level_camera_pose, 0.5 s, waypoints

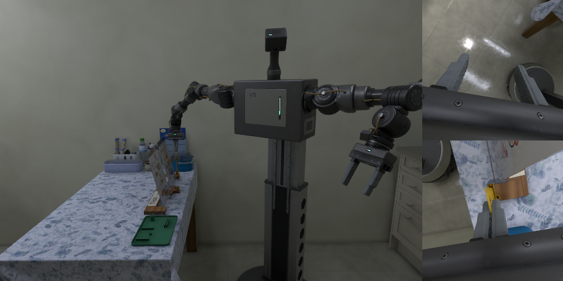R -265 499 1895, -1 94 -33, -100 0 3, 2. L 412 324 755, -48 86 -15, -31 0 95, 70. Base. Camera 705, -1 23 97, 100 3 0
R434625724499594467400500503002 L603581439452586485469500595070 B500500500

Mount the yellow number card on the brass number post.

R434627723499594467400500503000
